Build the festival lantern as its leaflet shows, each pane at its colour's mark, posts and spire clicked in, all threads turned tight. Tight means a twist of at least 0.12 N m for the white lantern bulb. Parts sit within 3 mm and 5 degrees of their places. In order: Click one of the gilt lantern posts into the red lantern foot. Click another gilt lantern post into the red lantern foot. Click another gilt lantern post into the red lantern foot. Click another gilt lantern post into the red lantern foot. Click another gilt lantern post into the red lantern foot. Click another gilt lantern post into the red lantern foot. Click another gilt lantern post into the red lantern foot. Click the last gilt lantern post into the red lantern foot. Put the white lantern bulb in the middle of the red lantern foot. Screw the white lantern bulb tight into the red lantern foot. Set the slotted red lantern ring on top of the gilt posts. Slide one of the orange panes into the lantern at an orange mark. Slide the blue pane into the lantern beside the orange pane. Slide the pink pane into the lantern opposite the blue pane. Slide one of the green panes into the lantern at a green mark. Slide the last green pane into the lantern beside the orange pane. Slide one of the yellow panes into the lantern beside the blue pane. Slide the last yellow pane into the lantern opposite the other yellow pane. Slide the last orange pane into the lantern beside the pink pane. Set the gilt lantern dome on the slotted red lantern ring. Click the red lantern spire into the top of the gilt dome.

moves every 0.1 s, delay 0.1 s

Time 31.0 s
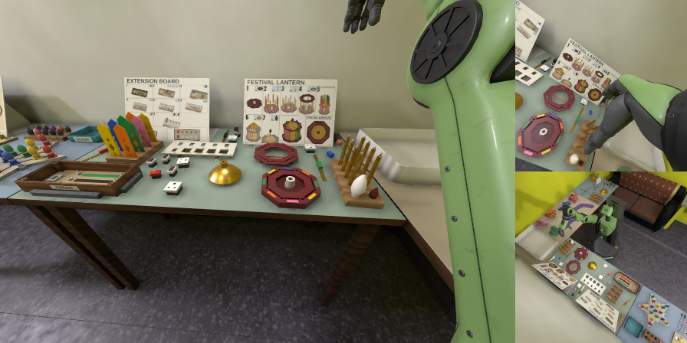C535 R549489359500600500509500600096t515488623i521606624m504606625r487607622e548500293

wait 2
Ri501500500r500489501
Ri502500500m501500500r500458494
Ri502500500m502500500r502437467
Rm502500500r503449447
Rr502478457
Rr501496479
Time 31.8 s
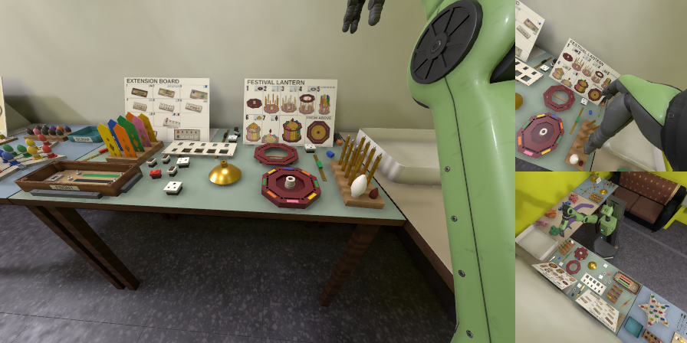C535 R549489359500600500509500600096t515488623i523605624m506606625r489543591e548500293

Rr500499493
Rr500500495
R500499500e500499500
R500495500e500495500
R500489500e500490500
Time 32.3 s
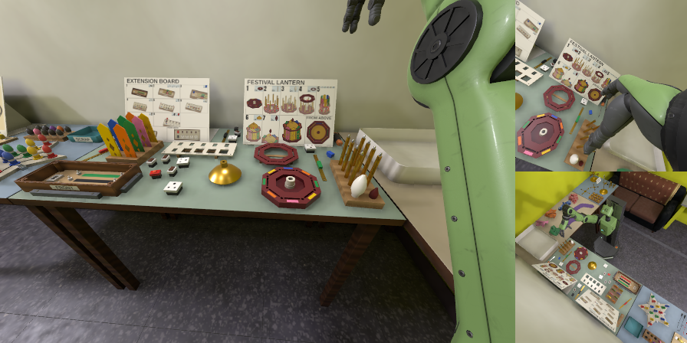C535 R549489359500600500509500600096t515488623i523606624m506606625r490540566e548500293

R500483500e500484500
R500479500e500479500
R500475500e499471494
R500471500e498459481
R499472499e498462485
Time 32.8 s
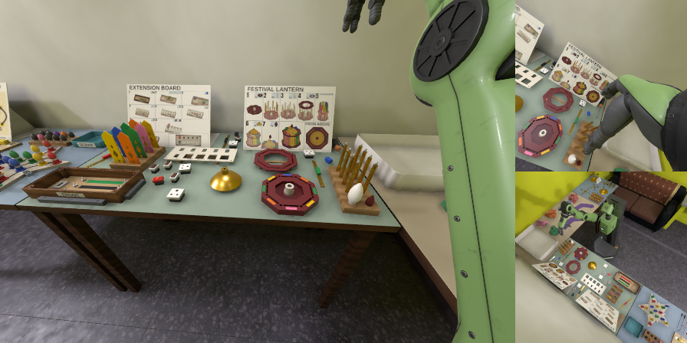C535 R549489359500600500509500600096t515488623i523606624m506606625r490540566e548499291

R499473499e499469492
R500476502e500477500
R500475502e500475498
R500476501e500476499
R500475500e500476500
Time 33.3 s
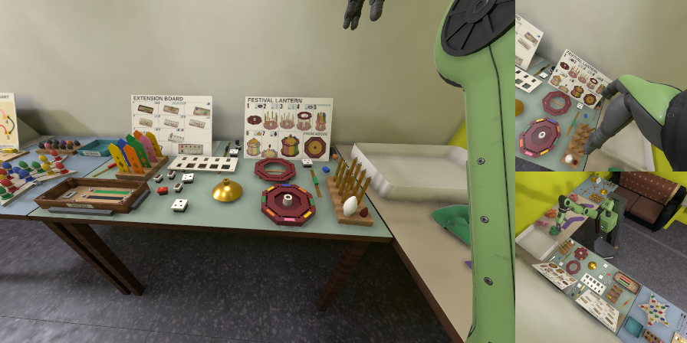C535 R549488359500600500509500600096t515488623i523606624m506606625r490540566e548494287

R500476500e500478502
R500476501e500478502
R500477501e500479502
R500475500e500476499
R500475500e500477501
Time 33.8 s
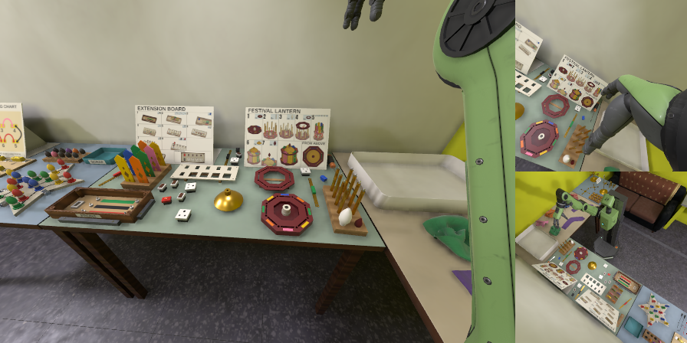C535 R549488359500600500509500600096t515488623i523606624m506606625r490540566e548495288

R500475500e500477500
R500476500e500475498
R500475500e500474497
R499475500e500476499
R499476500e500478502
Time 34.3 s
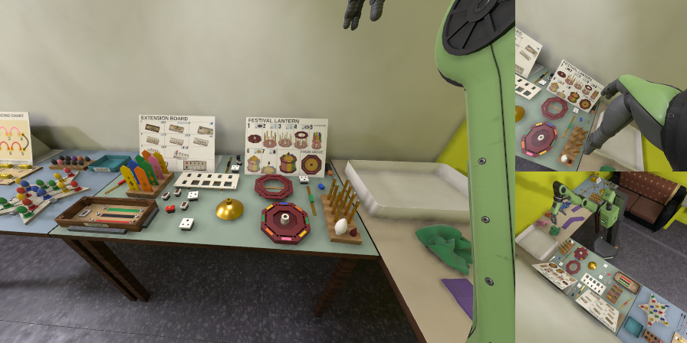C535 R549488358500600500509500600096t515488623i523606624m506606625r490540566e548494287

R500479501e501487511
R500484501e502498520
R500490501e502500515
R500495500e500498505
hold
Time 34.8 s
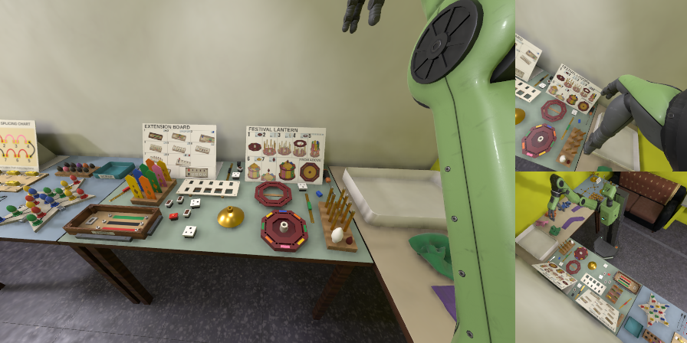C535 R549489359500600500509500600096t515488623i523606624m506606625r490540566e548500293

hold
hold
R500500501
hold
R500498500e500498500
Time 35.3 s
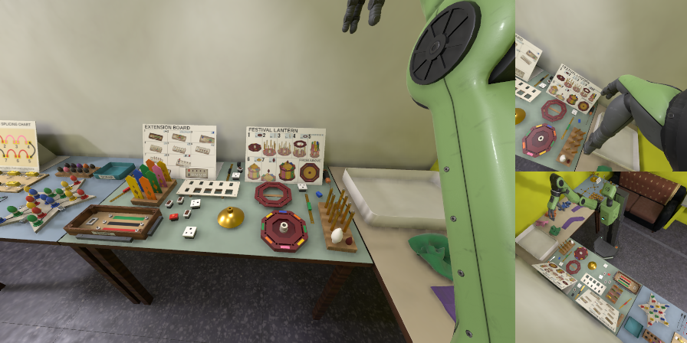C535 R549489359500600500509500600096t515488623i523606624m506606625r490540566e548500293

R500494499e500494500
R500489500e500489500
R500483500e500484500
R500478500e500477498
R499474500e499468490
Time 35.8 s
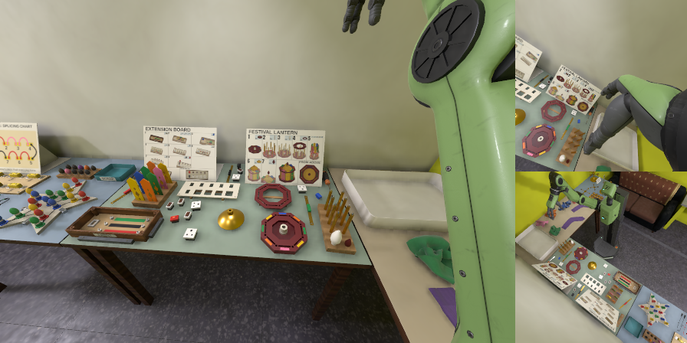C535 R549489359500600500509500600096t515488623i523606624m506606625r490540566e548500292

R499472500e498461483
R499472499e499465488
R500474499e500472495
R500474501e500473496
R500475502e500475497
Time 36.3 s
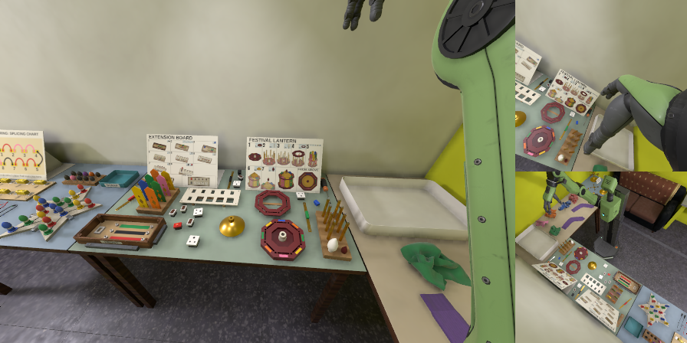C535 R549488358500600500509500600096t515488623i523606624m506606625r490540566e548495288

R500476501e500477500
R500476500e500479502
R500476500e500478502
R500476501e500478502
R500475501e500475498
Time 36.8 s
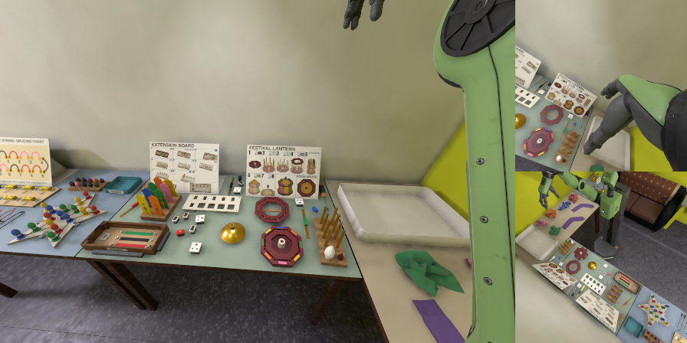C535 R549488359500600500509500600096t515488623i523606624m506606625r490540566e548495288

R500475500e500475499
R500474499e500475498
R500476500e500476499
R500476501e500477500
R500476501e500478501
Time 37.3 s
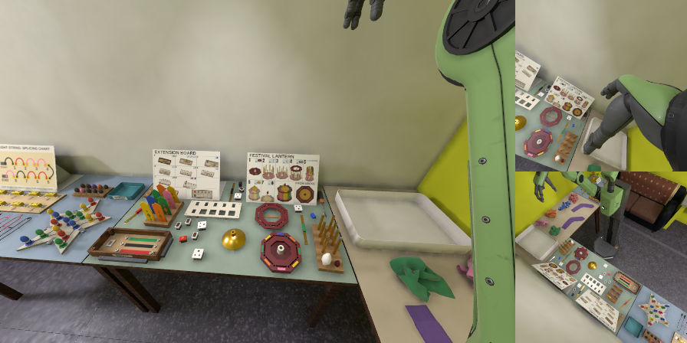C535 R549488359500600500509500600096t515488623i523606624m506606625r490540566e548494287

R499476500e500477501
R499476500e500478502
R499479500e501487511
R500483500e502497519
R500489501e502499514
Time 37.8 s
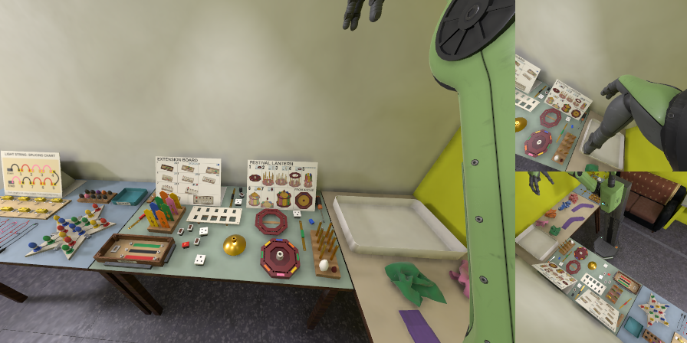C535 R549488359500600500509500600096t515488623i523606624m506606625r490540566e548496289

hold
hold
hold
hold
hold
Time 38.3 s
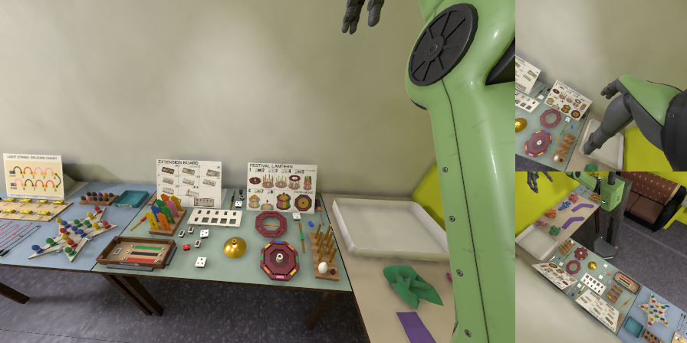C535 R549489359500600500509500600096t515488623i523606624m506606625r490540566e548500293

hold
B500500507
B500500522
B500500541
R497500501 B500500555
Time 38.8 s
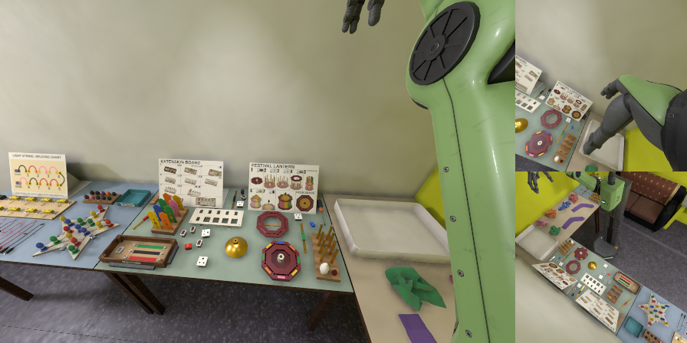C535 R549489359500600500509500600096t515488623i523606624m506606625r490540566e548500293

R496500502 B500500562
B500500562
R499499499 B500500554
B500500537
R502499498 B500500518
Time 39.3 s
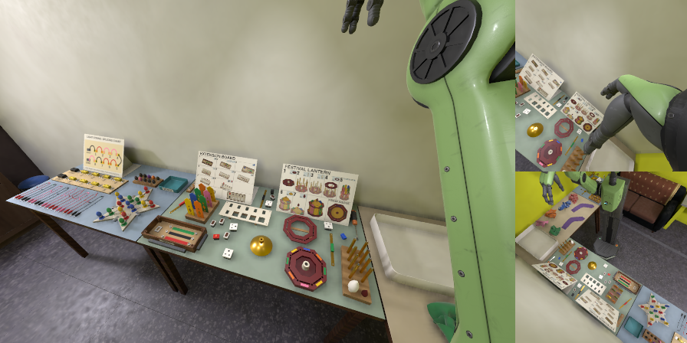C535 R549489359500600500509500600096t515488623i523606624m506606625r490540566e548500292

hold
R504500499
hold
R500500500
hold
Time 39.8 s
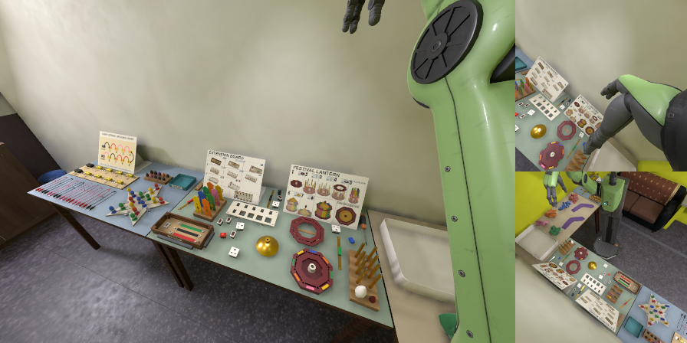C535 R549489359500600500509500600096t515488623i523606624m506606625r490540566e548500293

hold
hold
hold
R504508507500501501500t500507501i500489501m500493500
R508518516500503503500t500512501i500485501m500488500
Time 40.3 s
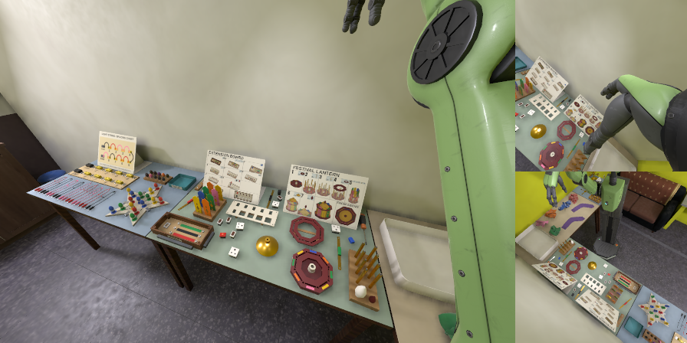C535 R549489359500600500509500600096t515488623i523606624m506606625r490540566e548500293

R515532527499506504500t500513501i501487500m500488500
R521542535499508505500t500513500i501489500m500488500
R525550536498509506500t500513500i500488500m500488500
R525553534499509505500t500513500i500487500m500488500
R524555530499509505500t500512500i500488500m500488500
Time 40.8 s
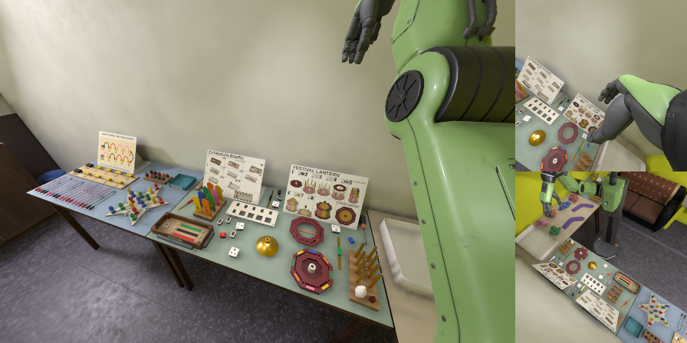C535 R557506372492600499520503598065t515506624i524585625m506588625r490540566e553513302

R523557527499510504500t500511500i500488500m500488500
R524558523499510504500t500509500i500488500m500488500
R525560520499510503500t500509500i500495500m500488500
R525561517499510503500t500510500i500495500m500495500
R524562513499510502500t500503500i500497500m500495500
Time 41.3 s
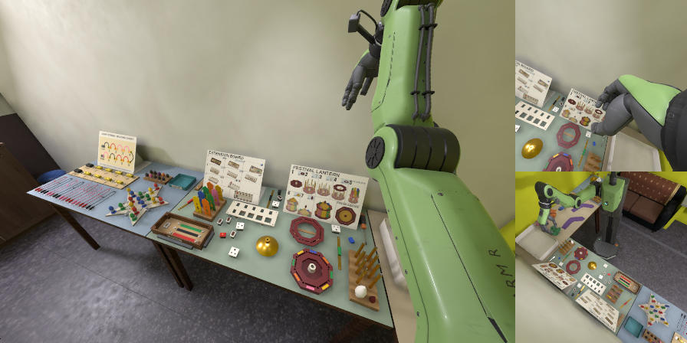C535 R569535385485599499536507593030t515523624i524566625m506569626r490540566e560537312

R524562509499510502500t500504500m500496500
R523562506499510501500t500502499m500498499
R523562502499510501500t501511497i499495498m500495498r500500498
R523563499499509500500t500502500i500498500m500499500r501500500
R523563494499509500500t500506499i499496499m500496499r500500499
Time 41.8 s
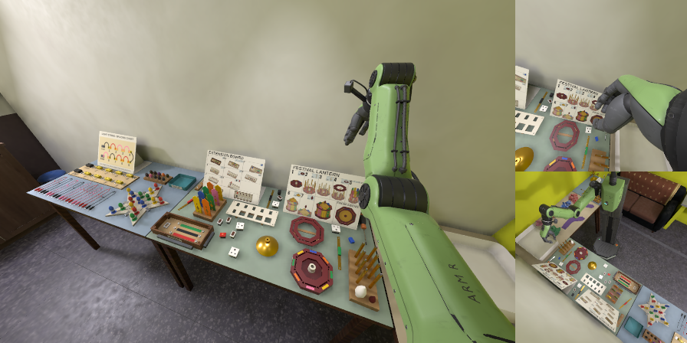C535 R581567390481598500551510585017t515531624i524563625m506563625r490540566e566563313

R522563491499509499500t501509497i499495499m500495498r500500497
R521562487499509499500t500497501i500502501m500501501r500500501
R521562484499509498500
R520561480499508498500i501505501
R519560476499508497500
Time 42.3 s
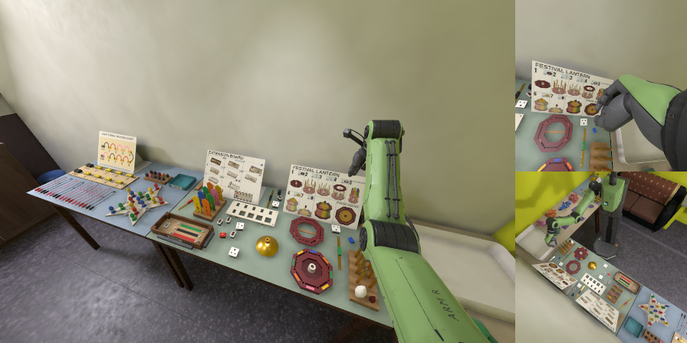C535 R591596386483598501563510577009t516536623i523560625m506560624r490540565e572589305

R518559473499507497500
R517557469499507497500
R515555466499506497500
R513553462499506496500
R512552458499505496500
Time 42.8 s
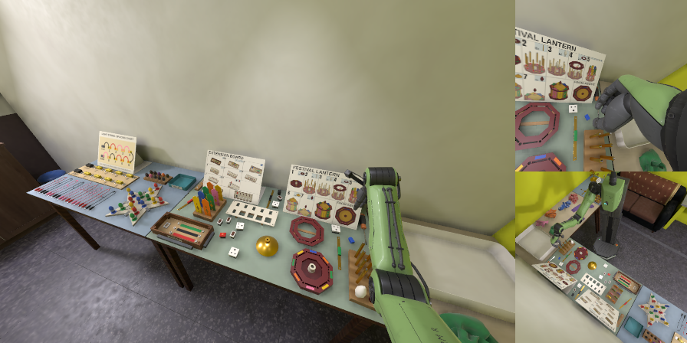C535 R601629371489599502574507567018t515530624i524563625m506563626r490540566e577612288

R510549455499504496500
R507546452499503496500
R504543451499502496500
R502537453499501496500
R500530458499500497500
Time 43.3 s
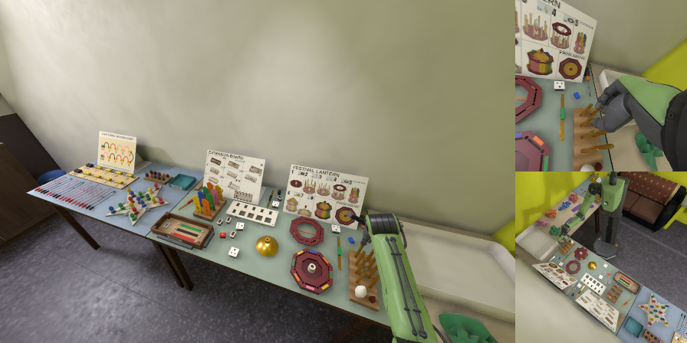C535 R606654348496600501579502561018t515530624i524563625m506563626r490540566e582628261

R498521469499500498500
R498513479
R499506490
hold
hold
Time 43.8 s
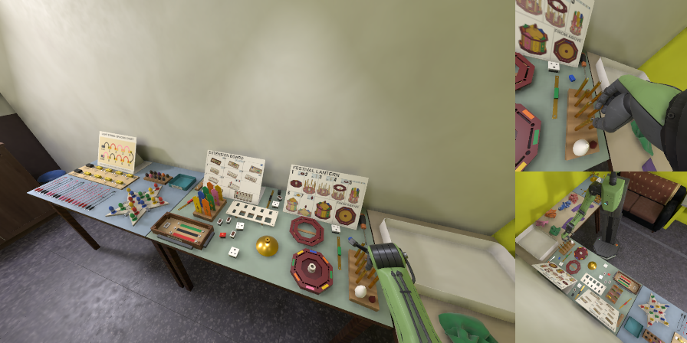C535 R606664333500600500579500561018t515530624i524563625m506563626r490540566e585632245

R499509501499498500500
R499518501500496500500
R499523500500495500500
R499523499500495500500
R499519500500496500500
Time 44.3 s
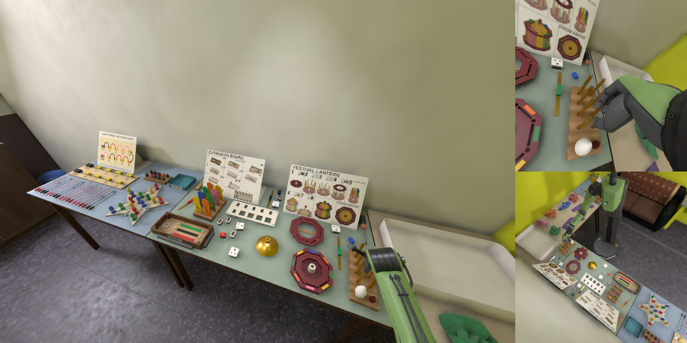C535 R606670333500600500576500565018t515530624i524563625m506563626r490540566e583633244

R500514500500497500500t500505500i500496500m500495500
R500508500t500506500i500495500
R500504500i500495500m500494500
Rt500505500i500495500m500494500
Rt500505500i500495500m500494500
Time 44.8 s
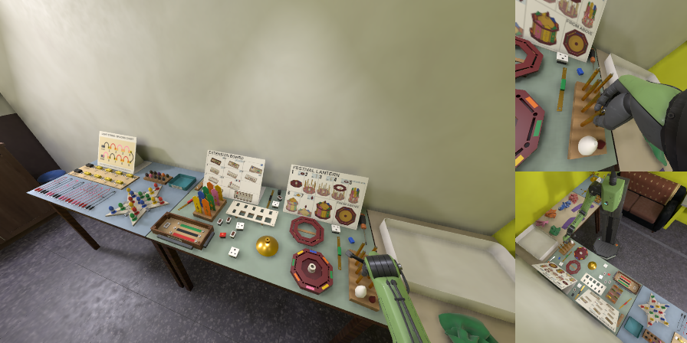C535 R606677333500600500573500568008t515535625i524559625m506558626r490540566e582633242

Rt499500500i500494500m500499499
Rt500507498i499497499m500497498r500500499
Rt501514494i498496497m500494496r500500497
Rt502517493i498496497m500493496
Rt501512496m500494497r500500497
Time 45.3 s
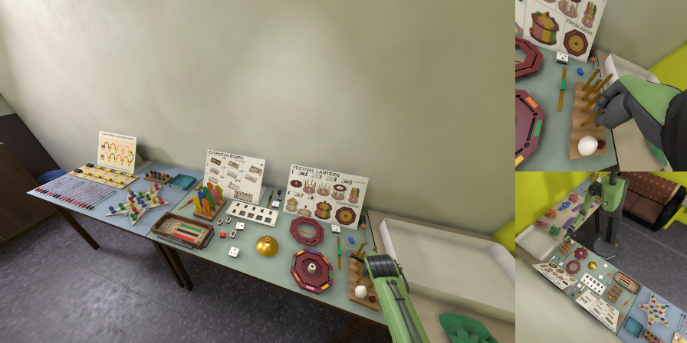C535 R606677333500600500573500568004t515537625i524556626m506555626r490540565e582633242

Rr500500497
R500498500r500500497
R500489500500501500500i499494498m499493497r500500497
R499477501500504500500t501512496r500500497
R496461502500506500500i499493498
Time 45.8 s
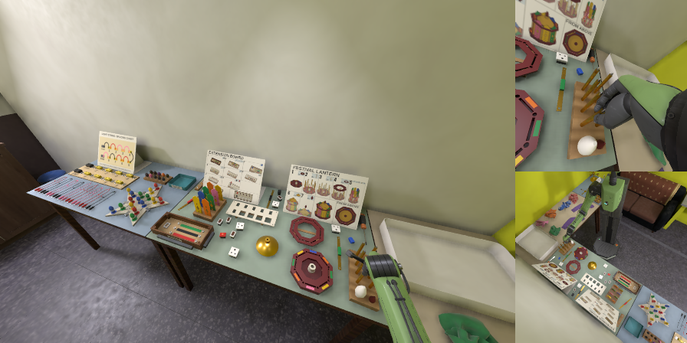C535 R606675333500600499574500567003t516538624i524557625m506555625r490540560e582633243

R490452503500506501500t501513495r500501498
R472460509499499503500r500501498
R452476515498489505500t501515495i498492497m500493497
R440488517497479505500t501515494m500492496r499501499
R436492516496474503500t500510497i498494498m500495498
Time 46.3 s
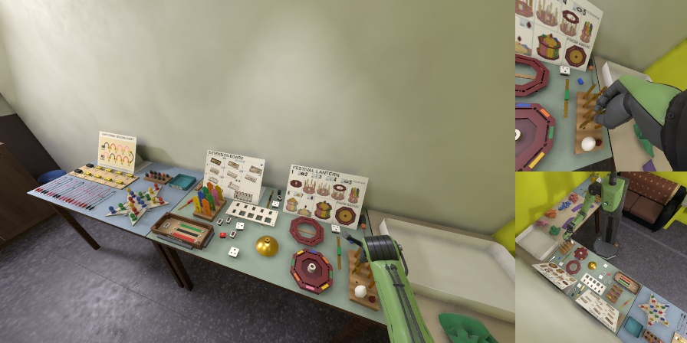C535 R595657337496600499574504567002t516538624i524556625m506555625r490541557e579633250

R436495514497470501500r500501499
R435499513498467500500t500512496i498493497m499494497r500501499
R435503512501466499500t501514495m499493497
R435508512503468499500t501515494i499492496m500492496r500501500
R441515510505473499500t501516494
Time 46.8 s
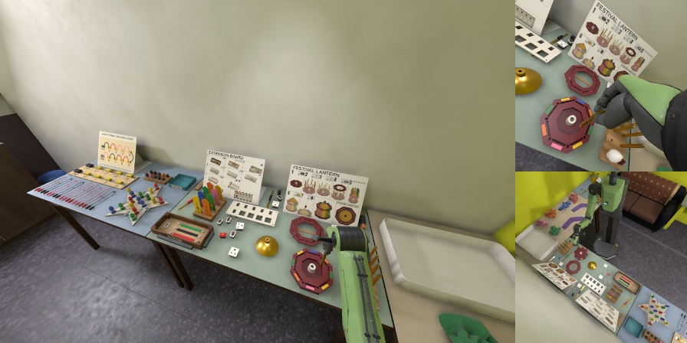C535 R563655343498600493529508595002t515538624i523556625m506555625r490543556e556638258

R450521509506479499500
R468526505505488500500i498492497
R486529502
R497524500
R499517499
